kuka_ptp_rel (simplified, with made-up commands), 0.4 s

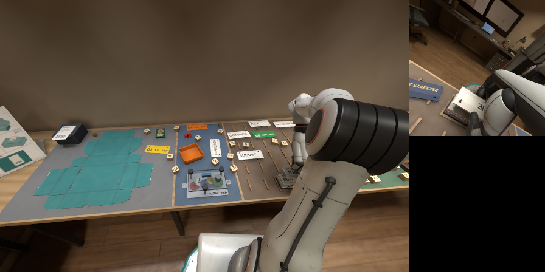R joints 24 19 100 -58 115 118, 411 -259 849, -2 -5 -100, -99 -10 2, 29, tips 23 32 156, 23 102 158, 9 64 89, -14 61 79, -31 59 72. Torso joints 362. Base. Camera 23 158 1433, 72 2 -69, 3 -100 0

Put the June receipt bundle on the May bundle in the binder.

PTP_REL {A1 0.06, A2 1.08, A3 0.98, A4 1.51, A5 -2.85, A6 2.15}
GRIP(14.0)
